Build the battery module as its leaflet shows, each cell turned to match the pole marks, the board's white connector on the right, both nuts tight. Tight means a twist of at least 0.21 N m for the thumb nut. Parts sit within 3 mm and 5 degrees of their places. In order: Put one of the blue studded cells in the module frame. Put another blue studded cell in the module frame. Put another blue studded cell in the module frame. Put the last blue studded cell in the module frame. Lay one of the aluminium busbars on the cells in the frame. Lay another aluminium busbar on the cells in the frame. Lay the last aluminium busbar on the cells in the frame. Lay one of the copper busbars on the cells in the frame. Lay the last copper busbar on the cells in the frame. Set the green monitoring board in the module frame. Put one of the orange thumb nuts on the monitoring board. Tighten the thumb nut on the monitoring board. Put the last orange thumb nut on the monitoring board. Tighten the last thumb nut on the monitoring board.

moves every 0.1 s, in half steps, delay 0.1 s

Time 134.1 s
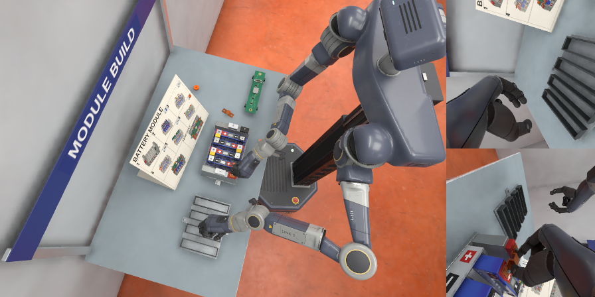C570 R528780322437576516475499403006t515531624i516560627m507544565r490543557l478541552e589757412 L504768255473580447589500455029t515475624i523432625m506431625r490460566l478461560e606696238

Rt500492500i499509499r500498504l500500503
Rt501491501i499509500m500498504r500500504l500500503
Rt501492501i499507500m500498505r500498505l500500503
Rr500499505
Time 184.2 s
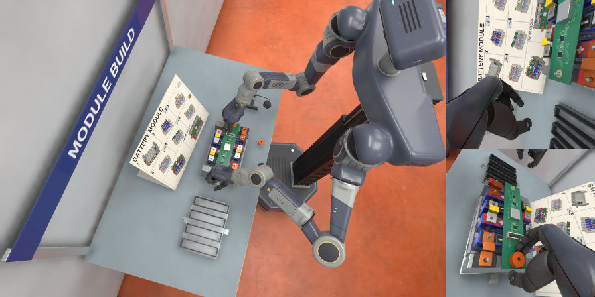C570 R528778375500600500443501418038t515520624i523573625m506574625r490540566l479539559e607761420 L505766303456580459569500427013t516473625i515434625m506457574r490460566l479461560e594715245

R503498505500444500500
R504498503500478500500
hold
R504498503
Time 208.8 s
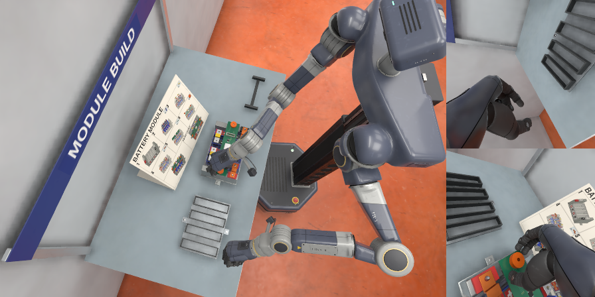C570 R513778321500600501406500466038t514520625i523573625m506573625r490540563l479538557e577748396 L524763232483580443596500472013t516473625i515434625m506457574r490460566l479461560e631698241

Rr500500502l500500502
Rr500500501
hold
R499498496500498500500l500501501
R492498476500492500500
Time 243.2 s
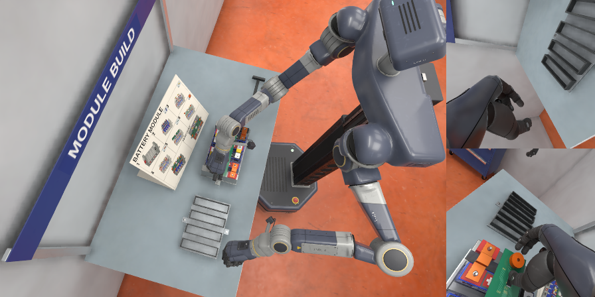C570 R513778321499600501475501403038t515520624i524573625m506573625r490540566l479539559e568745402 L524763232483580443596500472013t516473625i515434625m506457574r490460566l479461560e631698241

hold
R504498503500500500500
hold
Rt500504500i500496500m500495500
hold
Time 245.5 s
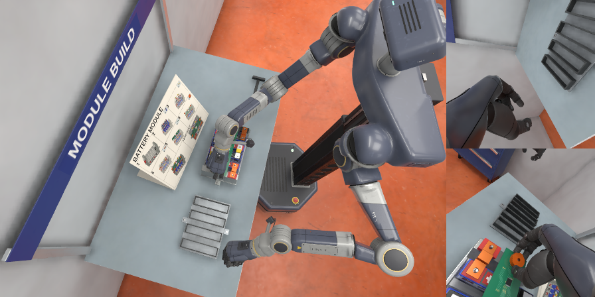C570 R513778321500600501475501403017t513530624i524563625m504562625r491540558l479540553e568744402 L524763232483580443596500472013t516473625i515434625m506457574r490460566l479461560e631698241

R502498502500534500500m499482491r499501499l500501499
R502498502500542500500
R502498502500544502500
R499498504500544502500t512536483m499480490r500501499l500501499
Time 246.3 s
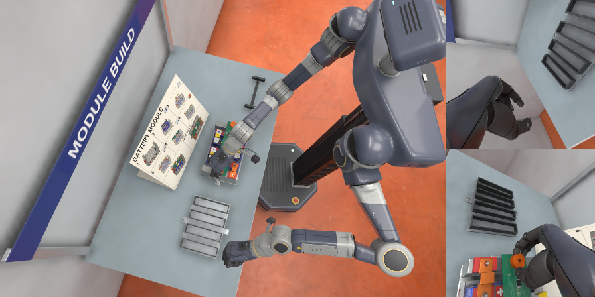C570 R514778320500600500427500432015t506531623i525560624m505564625r490543556l478542551e576749400 L524763232483580443596500472013t516473625i515434625m506457574r490460566l479461560e631698241

R495498507500544500500t518536483m504482491
R495498507500542500500
R495498507502534500500t520536483i495486494m504481490
R497498508502522500500
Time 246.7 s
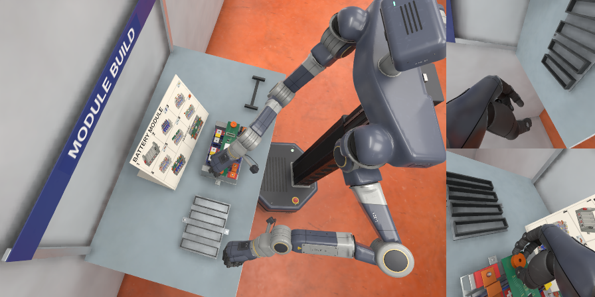C570 R514778320500600500410500457014t506532622i526559624m504563625r490543556l478542551e576749398 L524763232483580443596500472013t516473625i515434625m506457574r490460566l479461560e631698241

Rt522535482i494485493m499478488
R502498502t520536482m496480490
hold
Rt521537481
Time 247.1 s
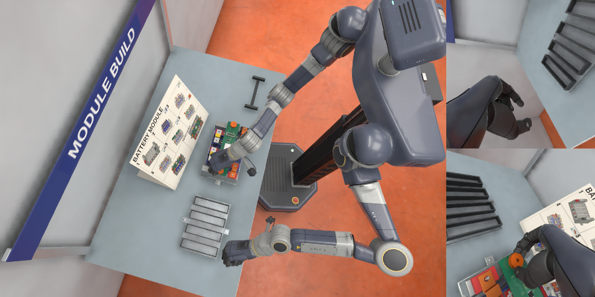C570 R513778321500600501406500465015t509531623i523562624m510561625r490543556l478542551e576748396 L524763232483580443596500472013t516473625i515434625m506457574r490460566l479461560e631698241

Rt512520494i499490497m497490496
Rt499500500i500499500m500499500
Rt500498500i500501500m501501500
Rt501498500i499503500m501502500
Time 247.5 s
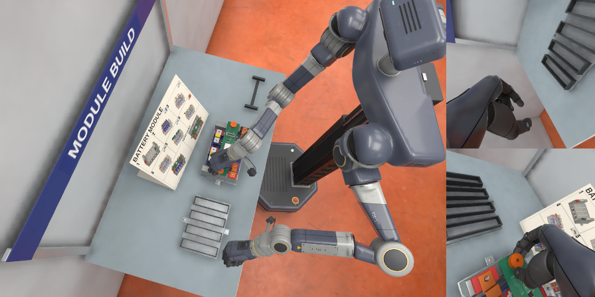C570 R513778321500600501406500465018t507529623i524563625m509563626r490543556l478542551e576748396 L524763232483580443596500472013t516473625i515434625m506457574r490460566l479461560e631698241

Rt502497500i499504500m500503499
Rt503492500i500509500m500508499r500499502l500499501
Rt505490501i500510501m500509500r500498506l501497503
Rt505494501i500505501m498507501r500498506l500499504
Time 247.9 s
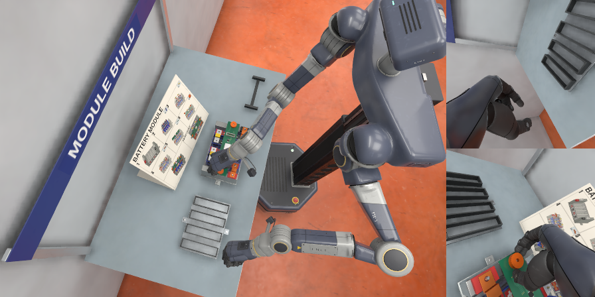C570 R513778321500600501406500466031t510523623i523570625m510569625r490542557l478541551e576748396 L524763232483580443596500472013t516473625i515434625m506457574r490460566l479461560e631698241

Ri500501500r500498504l500499503
Rt502501500m497501500r500500504l501499505
Rm498500500l501499504
Rt501501500r500500502l501500504
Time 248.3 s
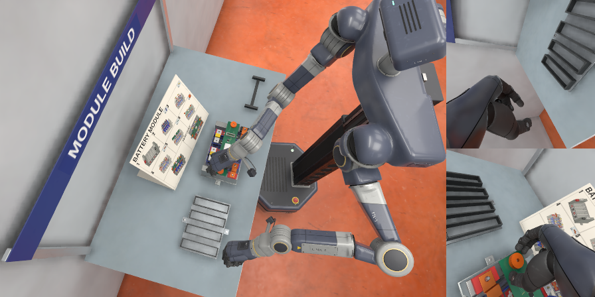C570 R513778321500600501406501466038t514520624i523573625m507574625r490540564l479539557e576748396 L524763232483580443596500472013t516473625i515434625m506457574r490460566l479461560e631698241

Rr500500502
Rl500500501
hold
R502498502500492500500
R502498502500474500500
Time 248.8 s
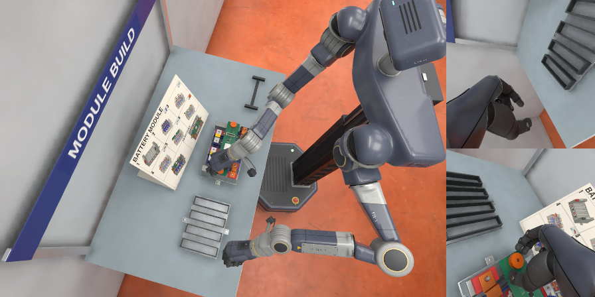C570 R513778321500600501406501465038t515520624i523573625m506574625r490540566l479539560e576748396 L524763232483580443596500472013t516473625i515434625m506457574r490460566l479461560e631698241

R504498503500452500500
R504500503498430500500
R504500503498418500500
R502498502500414500500
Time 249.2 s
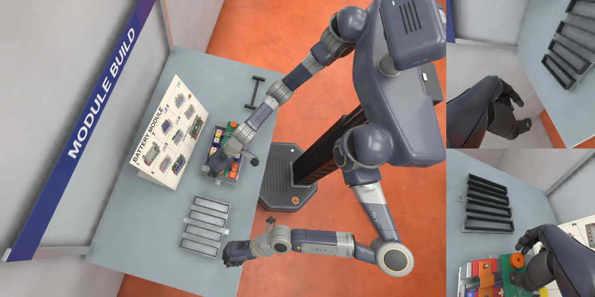C570 R513778321500600501429501430038t515520624i524573625m506574625r490540566l479539560e575749400 L524763232483580443596500472013t516473625i515434625m506457574r490460566l479461560e631698241

R502498500500422500500
R502498500498442500500
R502498502498464500500
hold
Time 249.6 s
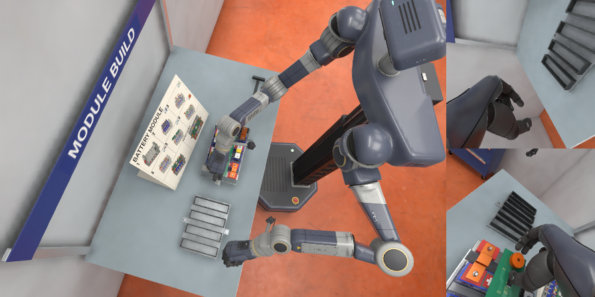C570 R513778321499600501472501404038t515520624i524573625m506574625r490540566l479539560e569745403 L524763232483580443596500472013t516473625i515434625m506457574r490460566l479461560e631698241

hold
R504498503
hold
Rt500505500i500496500m500495500
hold
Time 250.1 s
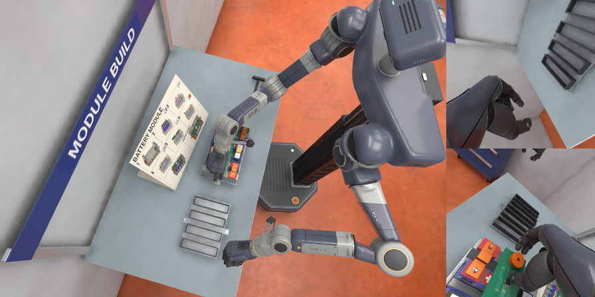C570 R513778321499600501475500403038t515520624i524573625m506574625r490540566l479539560e568744402 L524763232483580443596500472013t516473625i515434625m506457574r490460566l479461560e631698241

Ri500496500m500495500
Rt500504500i500496500m500495500
Ri500496500m500495500
Rt500504500i500496500m500494500
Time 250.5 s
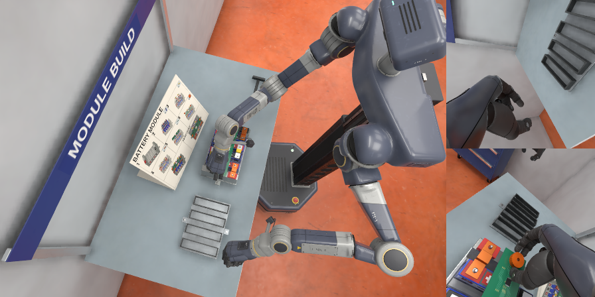C570 R513778321500600501475500403027t515526624i524568625m506567626r490540566l479539560e568744402 L524763232483580443596500472013t516473625i515434625m506457574r490460566l479461560e631698241

Rt500504500i500496500m500494500
Rt501506498i500497499m500497498
Rt502521493i499491497m500490495r500500498l500500498
Rt504534485i498484494m499484491r500500497
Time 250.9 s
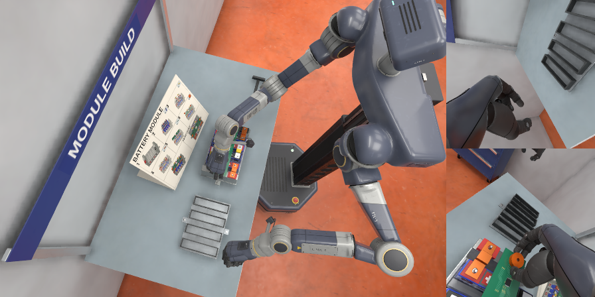C570 R513778321500600501475501403020t515529624i524564625m506563625r490540566l479539559e568744402 L524763232483580443596500472013t516473625i515434625m506457574r490460566l479461560e631698241

Rt505537483i497482493m499482491r500500497l501500497
Rt505537483i497481493m499481491r500500497
Rt506536483r500500497l501501497
Rr500500497
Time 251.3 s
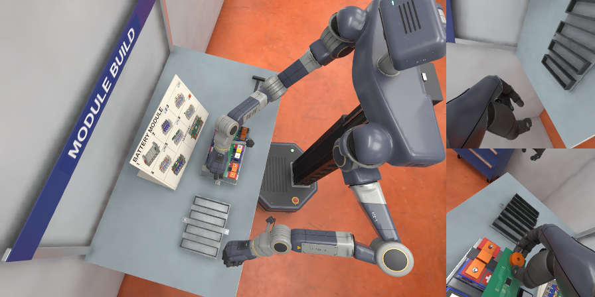C570 R513778321499600501475500403017t514531624i524564625m507562625r490540562l479539556e568744403 L524763232483580443596500472013t516473625i515434625m506457574r490460566l479461560e631698241

Rr500500497l500500498
R504498501500504500500r500501497l500500498
R504498501500512500500
R504498501500522500500r500501498l500501498
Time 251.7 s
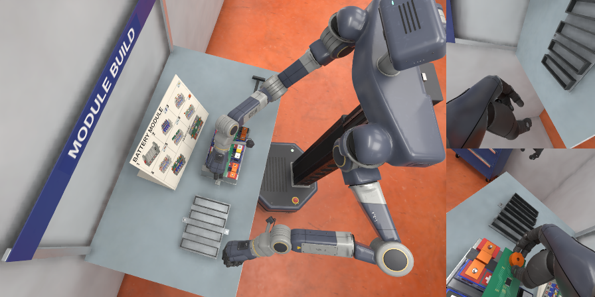C570 R513778321500600501473500404017t514530624i525563625m507562625r490541558l479540553e568744403 L524763232483580443596500472013t516473625i515434625m506457574r490460566l479461560e631698241

R504498503500534500500
R502498502500542500500t509537482r499501499
R502498502500544500500
R502498502500544502500t513537483m497479490r499501499l500501499
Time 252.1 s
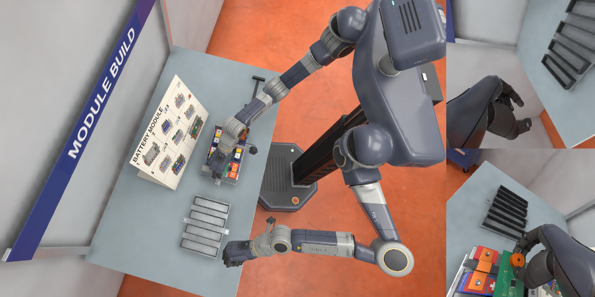C570 R513778321500600500445501416016t508531623i525561624m508564625r490542557l479541552e572747402 L524763232483580443596500472013t516473625i515434625m506457574r490460566l479461560e631698241

R499498504500544502500
R499498504500544500500t518537482m499478489r500501499
R500496502502544500500t519536482i495483493m502484491
R500496502502546500500
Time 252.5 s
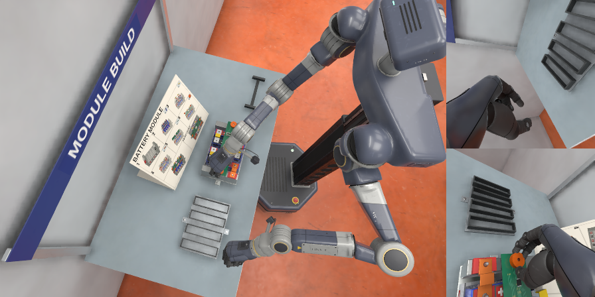C570 R513778321500600500424500435014t506532623i527562625m508562625r490542556l478542551e575749401 L524763232483580443596500472013t516473625i515434625m506457574r490460566l479461560e631698241

R504496499500544500500t519535483i494481492m496482491
R507496497500538500500t511533484i496483493m500486493
R507496495500530500500t511535483i496479492m501491496
R507496495500518500500
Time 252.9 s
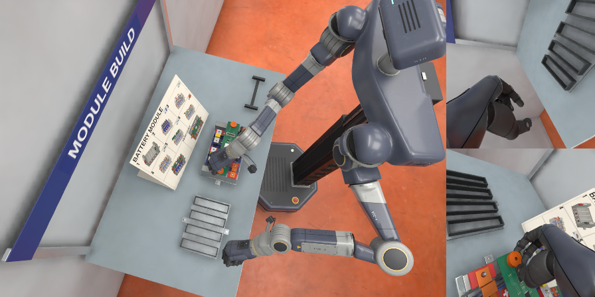C570 R512779322500600501408500461002t506540620i524564625m505551620r490543556l478542551e576749398 L524763233483580443596500472013t516473625i515434625m506457574r490460566l479461560e631698241

Rt513525488i497479493m499492497
R510496491500500500500t513526487i497479492
Ri497478492m499489494
Rt514528486i498478491m501487493
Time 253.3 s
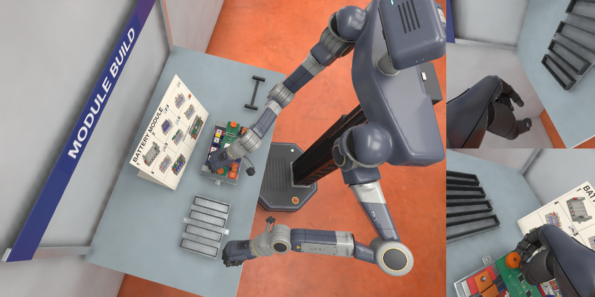C570 R512778322500600501406500467000t505544619i521561625m504551622r490543556l478542551e576748396 L524763232483580443596500472013t516473625i515434625m506457574r490460566l479461560e631698241

Rt513523489i499480492m499491495r500500501
Rt510501500i501495497m499500498r500500503l501498502
Rt505478506i501510500m501512500r500498508l501497505
Rt503470507i502516501m502515500r500499506l501498508
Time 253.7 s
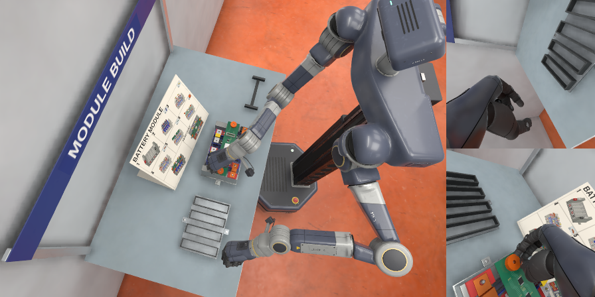C570 R511778322499600501406500467000t507550617i523560624m505560625r490542560l479540553e576748396 L523763232483580443596500472013t516473625i515434625m506457574r490460566l479461560e631698241

Rt505465507i501516501m501513500
Rt508465506i501507501m501508501r500500502
Rt513471503r500500502l500500501
Rt506494501i500499500
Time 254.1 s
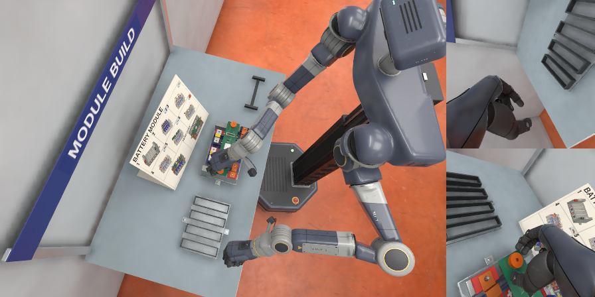C570 R513778321500600501406500466043t513515624i524574626m506573625r490541564l479539559e576748396 L524763232483580443596500472013t516473625i515434625m506457574r490460566l479461560e631698241

Rt501507500r500499501
Rt498510500r500499501
Rt498507500
Rr500500501
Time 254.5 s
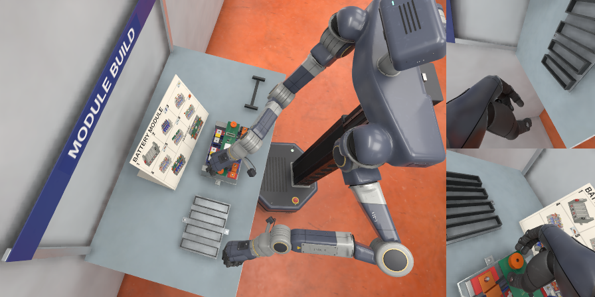C570 R513778321500600501406500466039t516519624i524573625m506573626r490540566l479539559e576748396 L524763232483580443596500472013t516473625i515434625m506457574r490460566l479461560e631698241

R504498501
hold
hold
R502498500
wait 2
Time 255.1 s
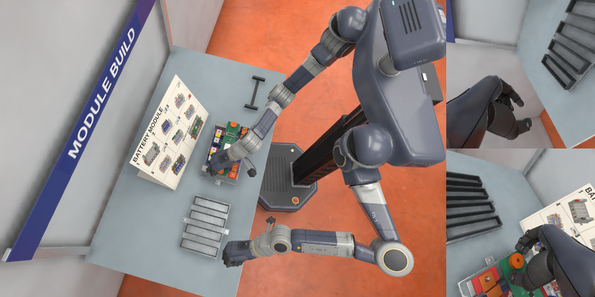C570 R513778321500600501406500466038t515520625i524573625m506573626r490540566l479539559e576748396 L524763232483580443596500472013t516473625i515434625m506457574r490460566l479461560e631698241

hold
R502498502500484500500
R502498502500462500500
R502500502500440500500
R504500503498422500500
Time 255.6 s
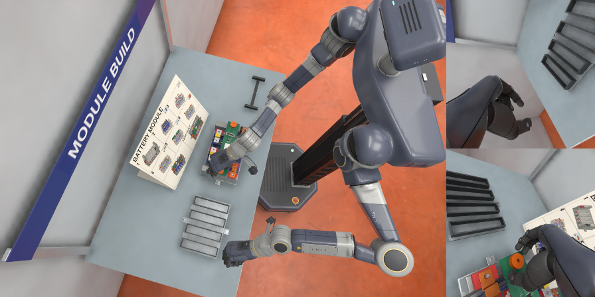C570 R513778321500600501412500453038t515520625i524573625m506573626r490540566l479539559e576748398 L524763232483580443596500472013t516473625i515434625m506457574r490460566l479461560e631698241

R504498503498414498500
R502498502500416500500
R500498502498432500500
R502498502498452500500
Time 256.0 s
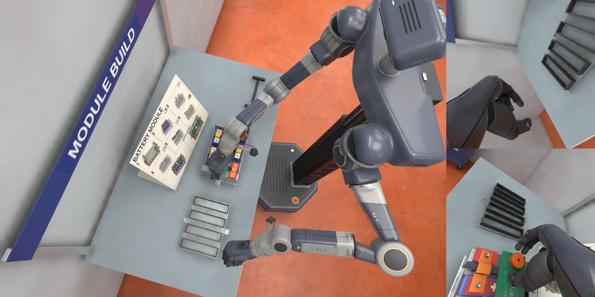C570 R513778321499600501455501411038t515520625i524573625m506573626r490540566l479539559e571746402 L524763232483580443596500472013t516473625i515434625m506457574r490460566l479461560e631698241

R504498501498476500500
R504498503500492500500
hold
hold
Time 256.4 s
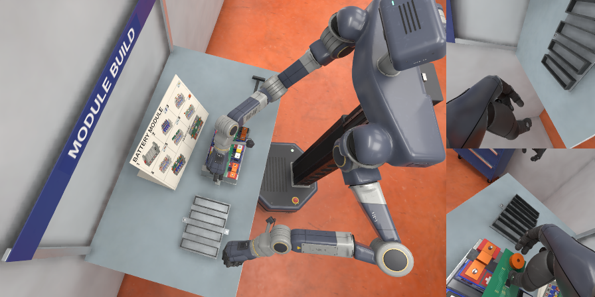C570 R513778321499600501476500403038t515520625i524573625m506573626r490540566l479539559e568744402 L524763232483580443596500472013t516473625i515434625m506457574r490460566l479461560e631698241

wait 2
Rt500505500i500495500m500495500
hold
Rt500505500i500495500m500494500
Rt500505500i500495500m500494500
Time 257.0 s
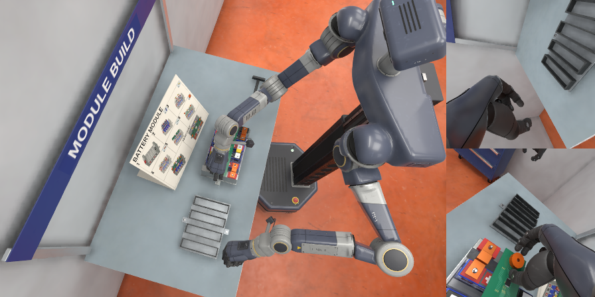C570 R513778321500600501476501403030t515524625i524569625m506569626r490540566l479539559e568744402 L524763232483580443596500472013t516473625i515434625m506457574r490460566l479461560e631698241

Rt500505500i500495500m500494500
Rt500502500i500495500m500494500
Rt500499500i500495500m500494500
Rt501515496i499493498m500493497r500500499l500500499
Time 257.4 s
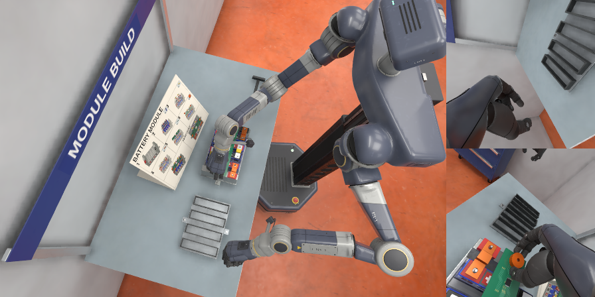C570 R513778321500600501476501403022t515527625i524565626m506564626r490540566l479539559e568744402 L524763232483580443596500472013t516473625i515434625m506457574r490460566l479461560e631698241

Rt503531488i498487495m499487493r500500497l500500497
Rt505542480i497482492m499483489l501500497
Rt506540482m499483491r500500497
Rt506539482i497481493m499481491r500500497l501501497
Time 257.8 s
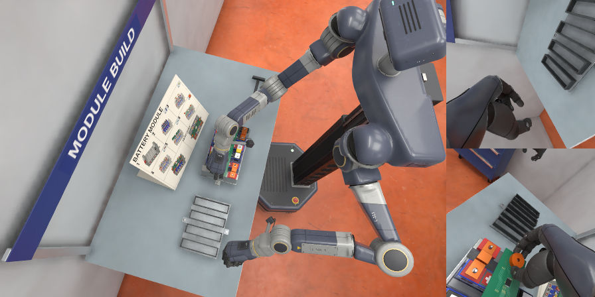C570 R513778321500600501476501403018t514529624i524563625m506562625r490540564l479539557e568744402 L524763232483580443596500472013t516473625i515434625m506457574r490460566l479461560e631698241

Ri497480492
Rr500500497l500500498
Rr500501497l500500498
R504498501500506500500
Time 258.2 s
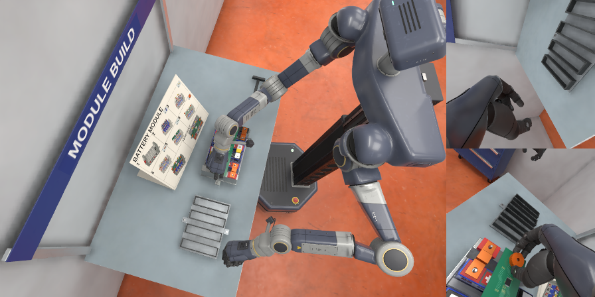C570 R513778321500600501476501403017t514530624i525562625m507562625r490540560l479540554e568744402 L524763232483580443596500472013t516473625i515434625m506457574r490460566l479461560e631698241

R504498501500514500500
R504498501500524500500t507539481r500501498l500501499
R504498501500534500500
R504498503500540500500
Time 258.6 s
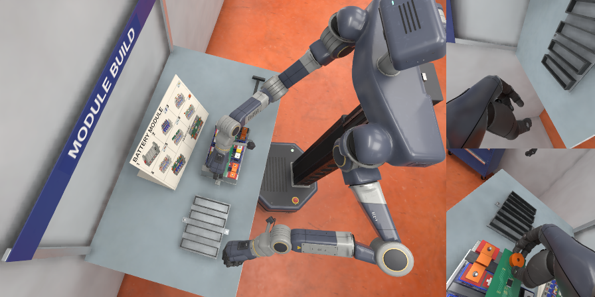C570 R513778321500600501463501407017t512530624i526561625m507562625r490542557l479540552e570746402 L524763232483580443596500472013t516473625i515434625m506457574r490460566l479461560e631698241

R502498502500542502500t511539481m498480489r499501499l500501499
R502498502500544502500
R499498504500544500500t516539481i495484493m499479489
R500496502500544500500t518538481i494482492m502483491r500501499
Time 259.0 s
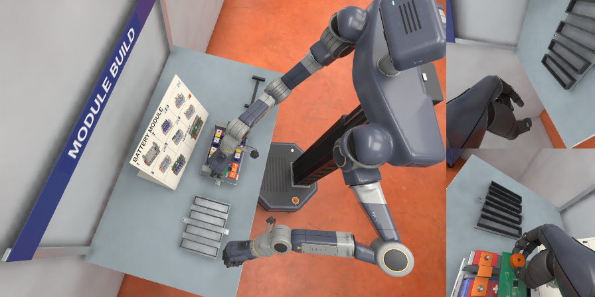C570 R513779321500600501439500421014t507531623i526560625m503560624r490542556l478541551e574748402 L524763232483580443596500472013t516473625i515434625m506457574r490460566l479461560e631698241

R500496502500544500500
R500498502500546500500
R499498504502546500500t518538481m499479489
R497496506502540500500
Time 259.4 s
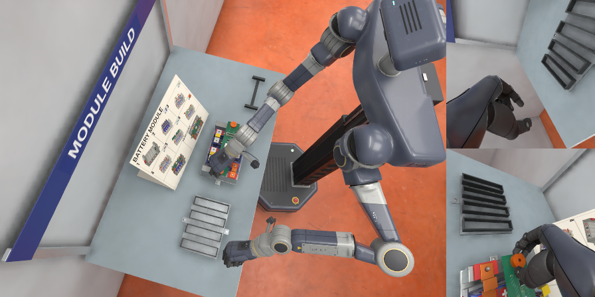C570 R514778320500600500417500445015t507532623i525560624m506563625r490543556l478542551e576749399 L524763232483580443596500472013t516473625i515434625m506457574r490460566l479461560e631698241

R497498508500532500500t522538481m500477489
R494496509500522500500
Rt525538480i496485493m503478489
hold
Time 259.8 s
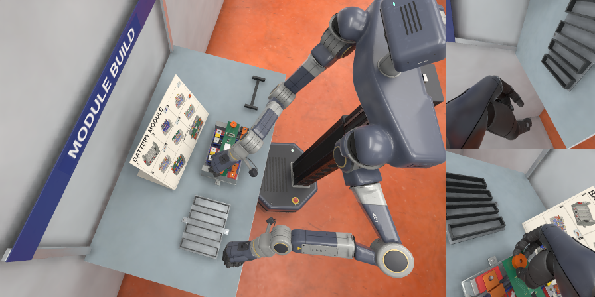C570 R514778320501600500407501464014t505532623i524558624m501563625r490543556l478542551e577748396 L524763232483580443596500472013t516473625i515434625m506457574r490460566l479461560e631698241

hold
Rt517530489i497488495m504482492
Rt507510498i499496499m502494498
Rt500499500i500501500m499500500
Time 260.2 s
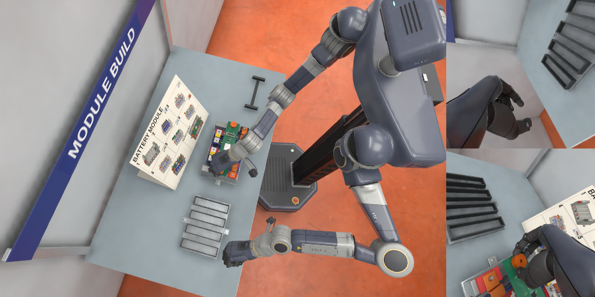C570 R514778320501600500407501464014t504531623i525558624m503564625r490543556l478542551e577748396 L524763232483580443596500472013t516473625i515434625m506457574r490460566l479461560e631698241

R496498510t500498500i499502500m497502500
Rt501497500i500504500m499503500
Rt501497500i500504500m499504500
Rt506489501i499512500m501510500r500498504l500499504
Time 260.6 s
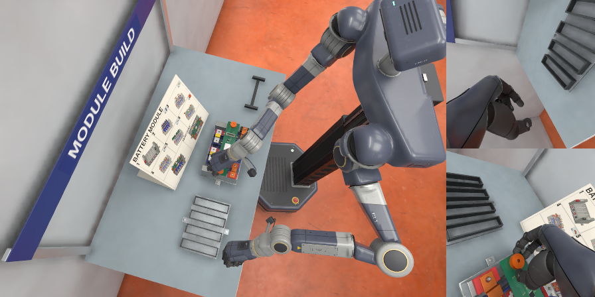C570 R513778321500600500406500466021t504528623i525563624m501566625r490543556l478542551e576748396 L524763232483580443596500472013t516473625i515434625m506457574r490460566l479461560e631698241

Rt508491501i499514500m503507500r500499503l500499503
Rt508494501i499509501r500498506l501498506
Ri499502501m504501500r500499504l500500503
Rt503500501r500500504l500500503
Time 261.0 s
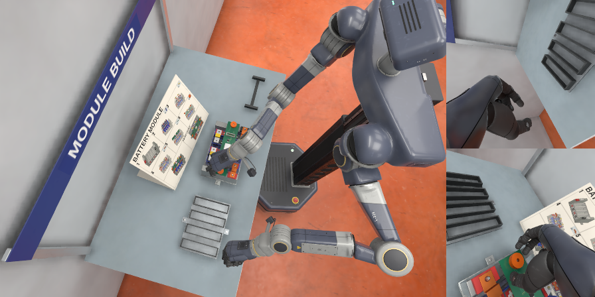C570 R513778321501600501406501466040t513519624i524576625m504574625r490541561l478540556e576748396 L524763232483580443596500472013t516473625i515434625m506457574r490460566l479461560e631698241

Rr500500502
Rr500500502l501500502
Rr500500502
Rr500500502
Rt500497500i500503500m500504500r500499501l500499501 Lt499504500i500495501
R502490502t500488500i500512500m500512500 Lt499513500i500487501
